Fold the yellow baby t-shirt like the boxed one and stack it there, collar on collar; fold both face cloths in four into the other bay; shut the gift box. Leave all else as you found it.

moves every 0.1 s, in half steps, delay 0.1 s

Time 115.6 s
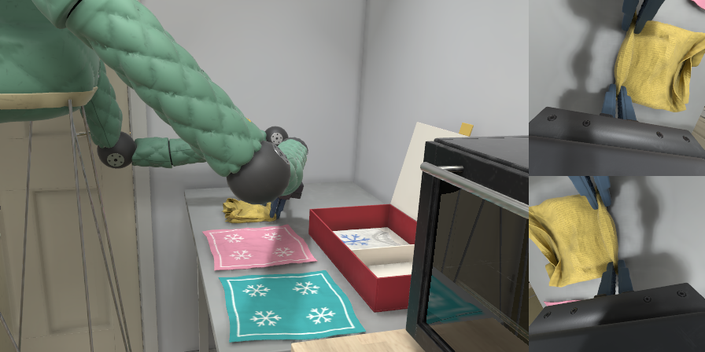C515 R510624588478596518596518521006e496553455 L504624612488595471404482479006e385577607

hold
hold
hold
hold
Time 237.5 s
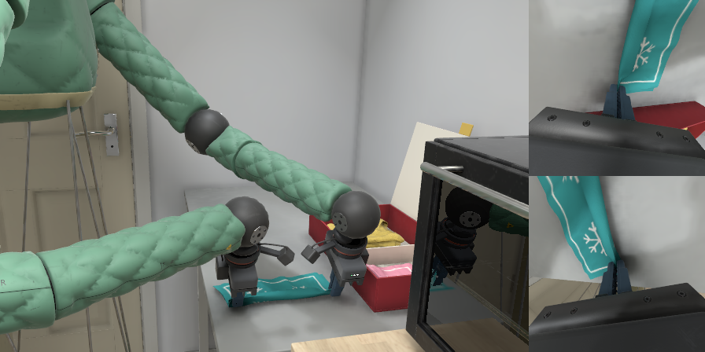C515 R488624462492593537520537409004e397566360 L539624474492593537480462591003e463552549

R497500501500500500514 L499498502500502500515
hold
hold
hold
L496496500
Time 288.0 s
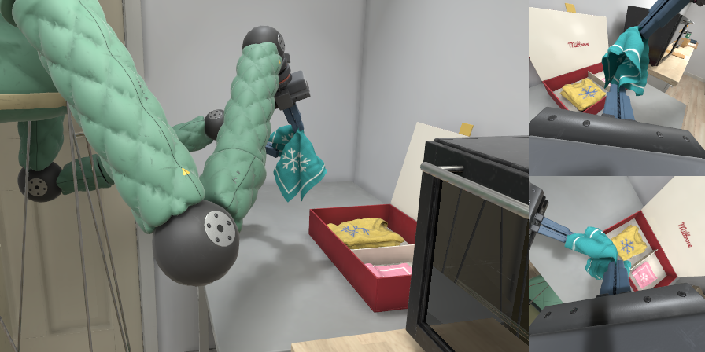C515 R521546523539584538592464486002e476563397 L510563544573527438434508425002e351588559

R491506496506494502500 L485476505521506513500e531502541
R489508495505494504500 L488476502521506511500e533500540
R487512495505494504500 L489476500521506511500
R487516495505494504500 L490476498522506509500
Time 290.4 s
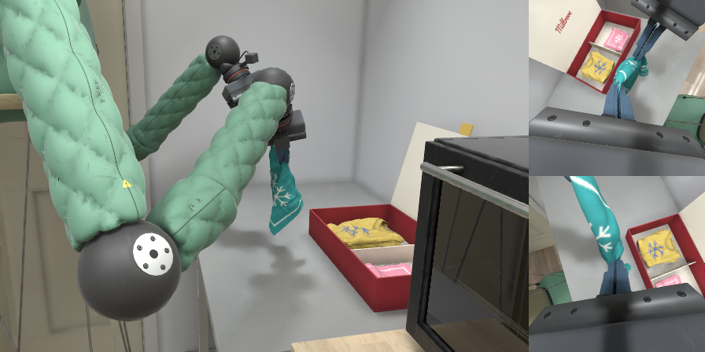C515 R512563517514579560598479504002e460562375 L504545541554578468419537454002e382583590

R497500497 L495490496519504501500
R498500495503496499500 L493492497516504502500
R496500488504496500500 L493492497516504502500
R496502479504494502500 L493492497517504501500e530492511
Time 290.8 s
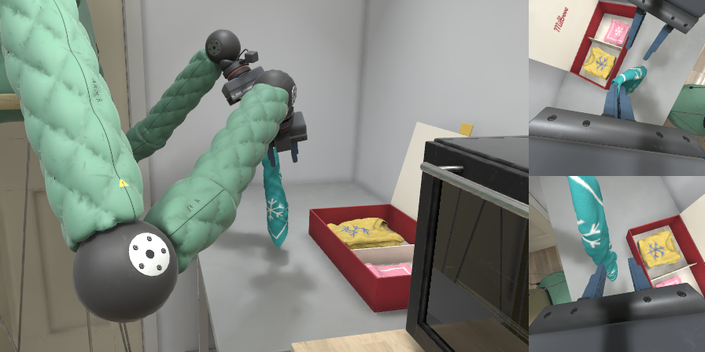C515 R512564515513578562598479506040e458561372 L503544540552582477417541461002e389581594

R495504465503492503500 L493492495517504501500
R495506455505492504500 L493492495515504500500
R495508446507492505500 L495494496513504499500
R494510441506490507500e482464440 L494494498511504500500
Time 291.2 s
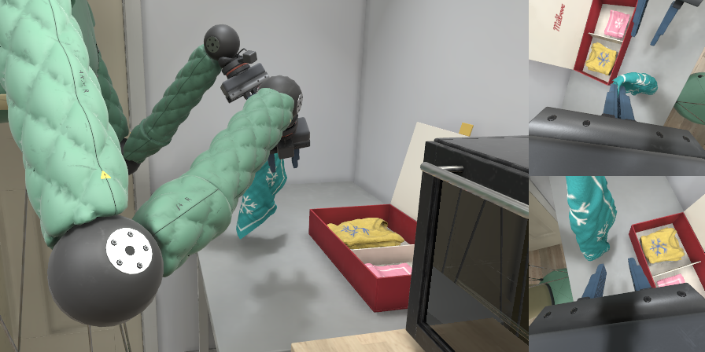C515 R512565506507576565598482511040e455555361 L502543539551584485416545469002e393580596

R495508444504490506500e484464446 L494494500511502500500
R495506450502492505500e487466453 L496496500509502499500
R495504459503494503500 L496496500507502499500
R495504470503494503500 L497498501504502500500
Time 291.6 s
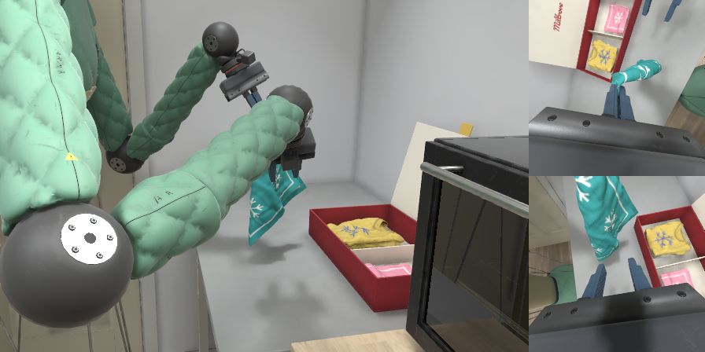C515 R511567494499574568597485517040e452547349 L502542538551585490416547474002e396578598

R497502486
L497498501
hold
R497496501
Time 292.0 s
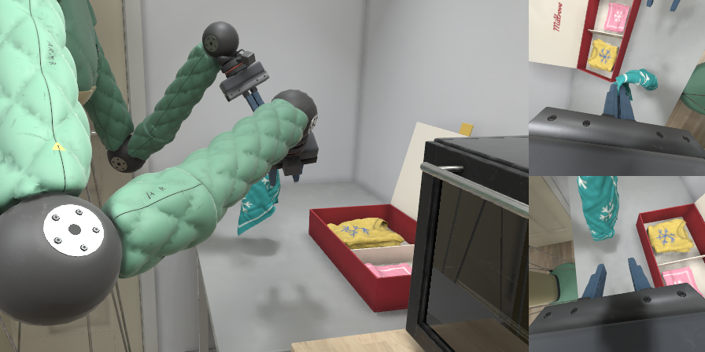C515 R512568493498574568597486518040e451546347 L502543538551585490416547474002e396578598

hold
hold
hold
hold
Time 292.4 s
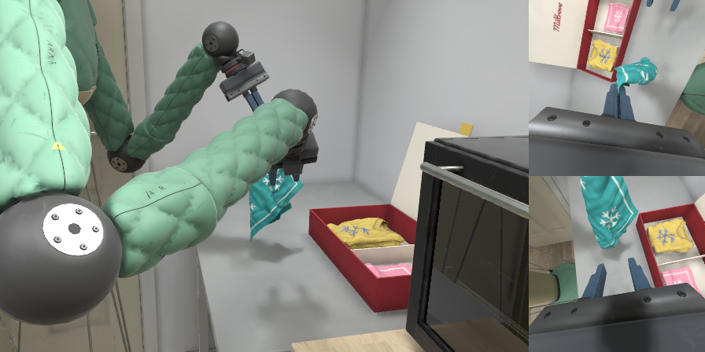C515 R511568493498574568597486518040e451545347 L502542538551585490416547474002e396578598

hold
hold
hold
hold
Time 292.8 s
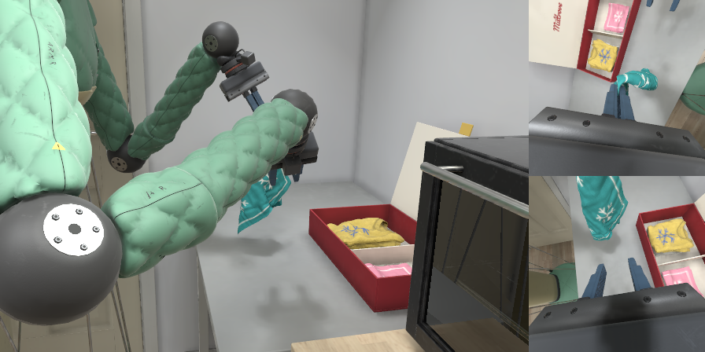C515 R512568493498574568597486518040e451546347 L502543538551585490416547474002e396578598

hold
hold
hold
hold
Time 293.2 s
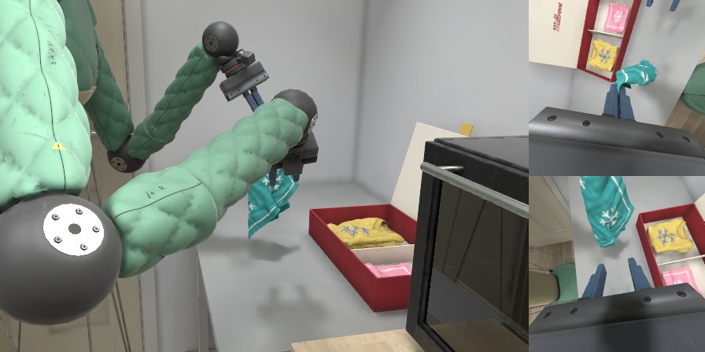C515 R511568493498574568597486518040e451545347 L502542538551585490416547474002e396578598

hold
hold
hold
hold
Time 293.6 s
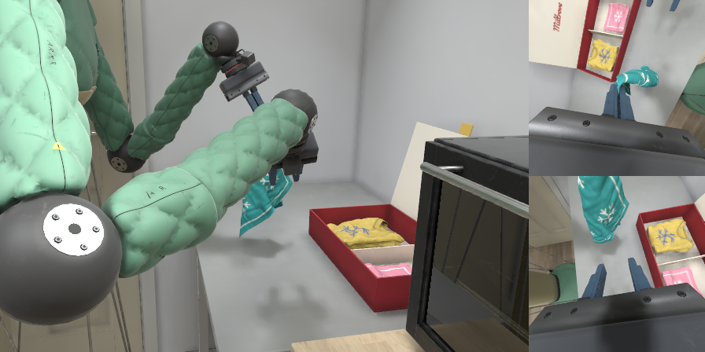C515 R511568493498574568597486518040e451546347 L502542538551585490416547474002e396578598

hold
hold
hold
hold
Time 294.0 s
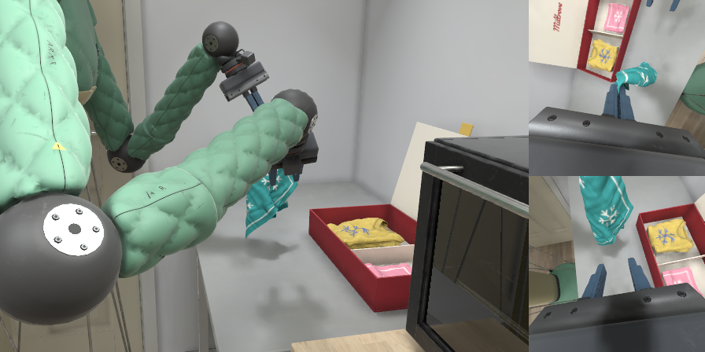C515 R511568493498574568597486518040e451545347 L502542538551585490416547474002e396578598

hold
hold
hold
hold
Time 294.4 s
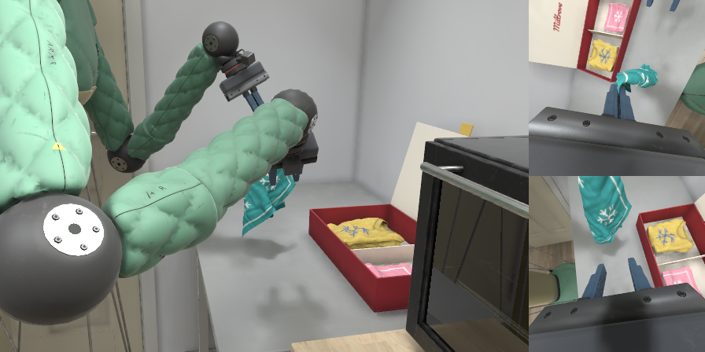C515 R511568493498574568597486518040e451546347 L502542538551585490416547474002e396578598

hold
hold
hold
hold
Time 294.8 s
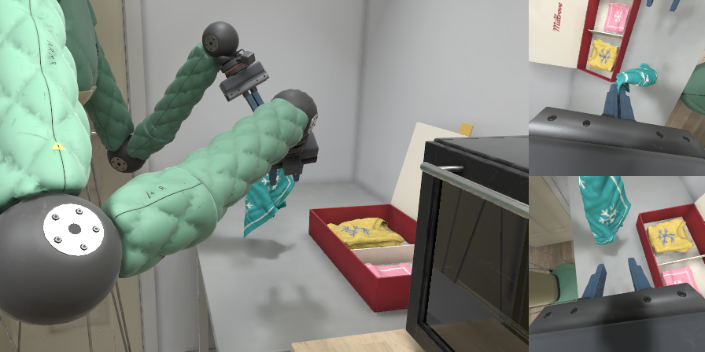C515 R511568493498574568597486518040e451546347 L502542538551585490416547474002e396578598

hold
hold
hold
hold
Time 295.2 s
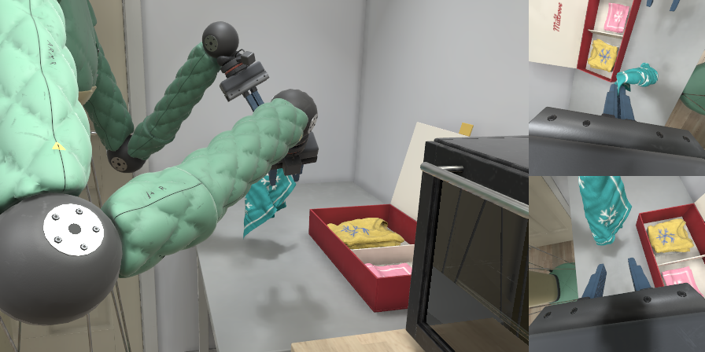C515 R511568493498574568597486518040e451546347 L502542538551585490416547474002e396578598

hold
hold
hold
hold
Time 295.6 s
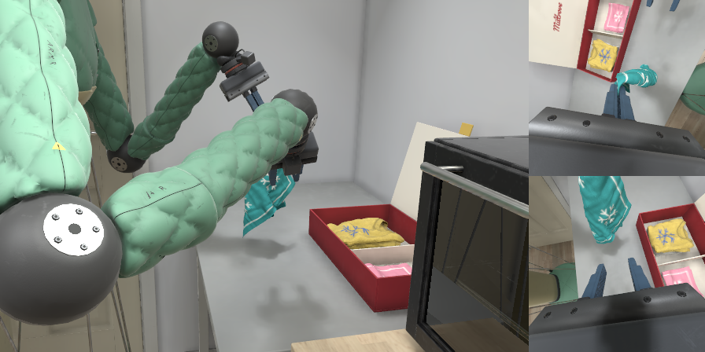C515 R511568493498574568597486518040e451545347 L502542538551585490416547474002e396578598

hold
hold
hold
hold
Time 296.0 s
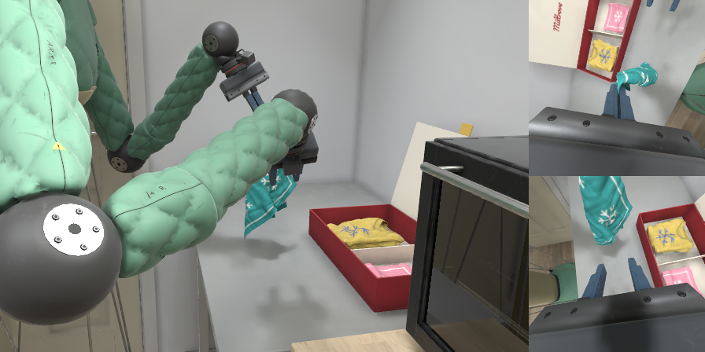C515 R511568493498574568597486518040e451546347 L502542538551585490416547474002e396578598

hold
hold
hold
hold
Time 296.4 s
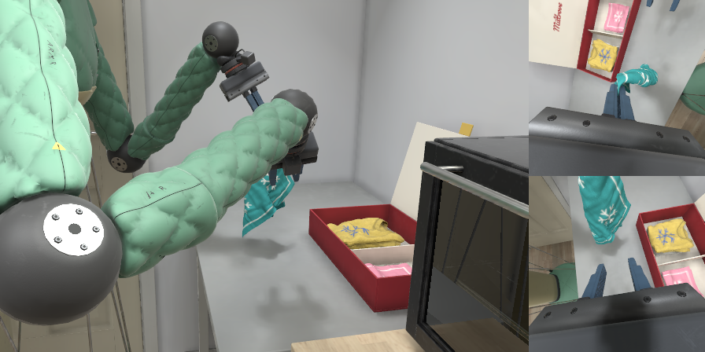C515 R511568493498574568597486518040e451546347 L502542538551585490416547474002e396578598

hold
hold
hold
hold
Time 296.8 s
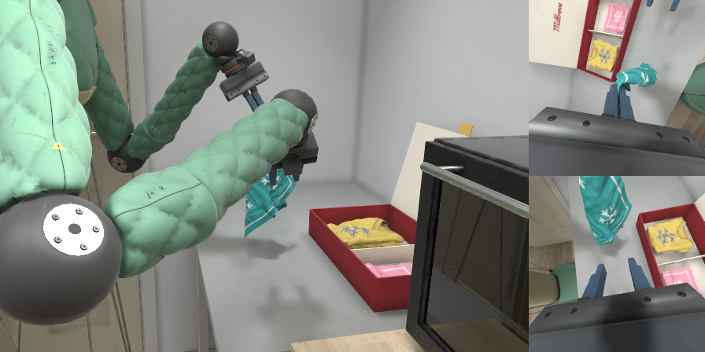C515 R511568493498574568597486518040e451545347 L502542538551585490416547474002e396578598

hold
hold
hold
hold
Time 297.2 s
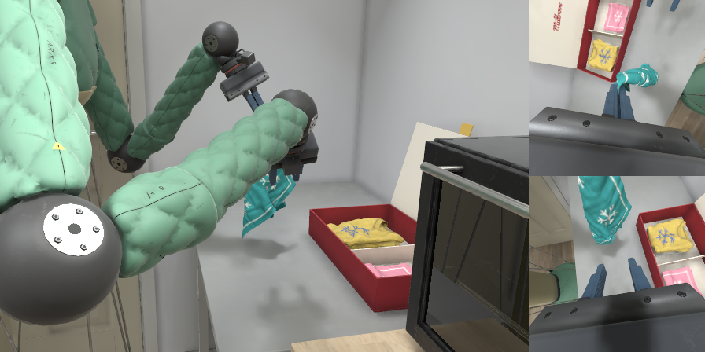C515 R511568493498574568597486518040e451546347 L502542538551585490416547474002e396578598

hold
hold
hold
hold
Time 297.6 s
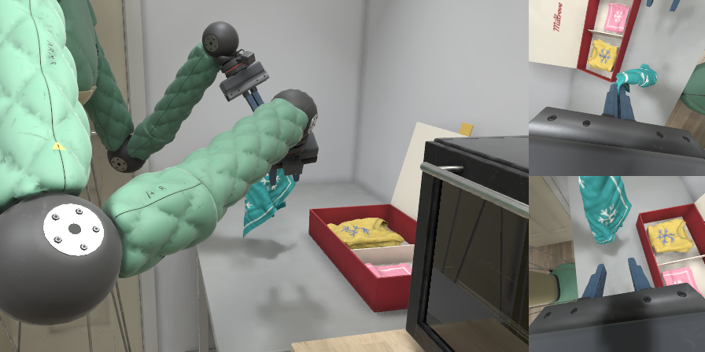C515 R511568493498574568597486518040e451546347 L502542538551585490416547474002e396578598

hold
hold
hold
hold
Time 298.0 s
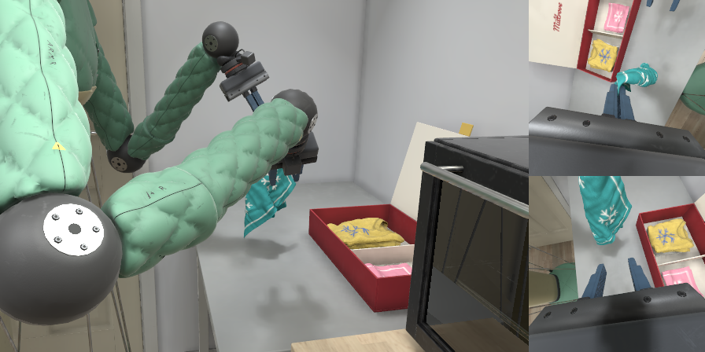C515 R511568493498574568597486518040e451545347 L502542538551585490416547474002e396578598

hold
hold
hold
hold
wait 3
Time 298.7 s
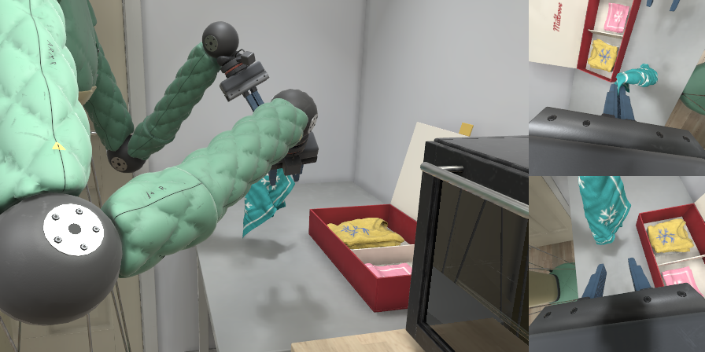C515 R511568493498574568597486518040e451546347 L502542538551585490416547474002e396578598

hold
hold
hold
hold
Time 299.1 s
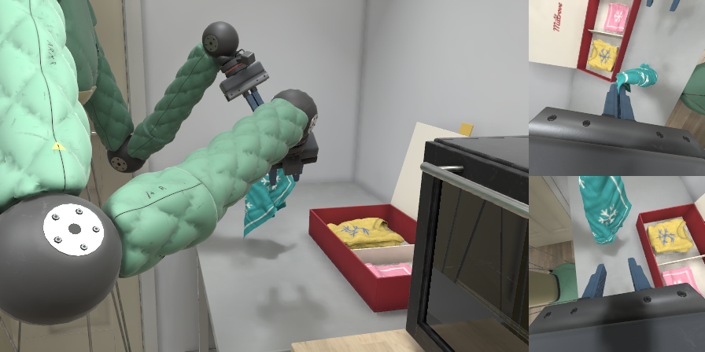C515 R511568493498574568597486518040e451546347 L502542538551585490416547474002e396578598

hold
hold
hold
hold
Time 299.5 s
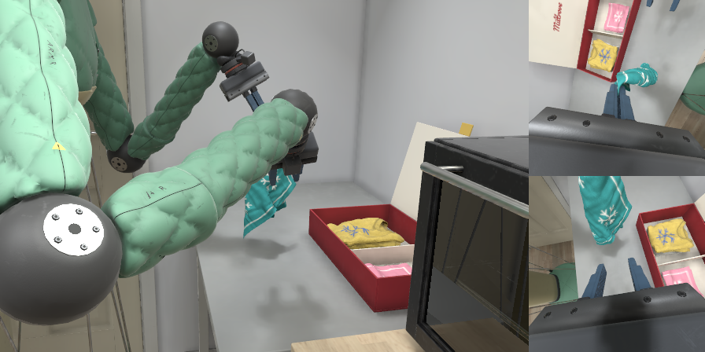C515 R511568493498574568597486518040e451546347 L502542538551585490416547474002e396578598

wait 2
R497498501500500500510 L498496499502504501500
R496498498500502500500 L500496496502508501500
R498500495 L502498496501512503500
R498500495502502501500 L502498496503514503500
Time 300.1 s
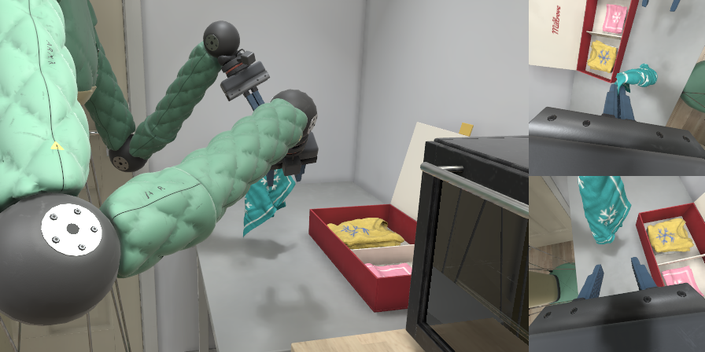C515 R512568492499573568597486517050e450545347 L502543537549586488413546480002e398577599

R500500496501502503500 L502496494504516502500
R500500494 L503496493506516502500
R499500491502502501500 L504496491505518504500
R499500491502502501500 L504496491505522504500
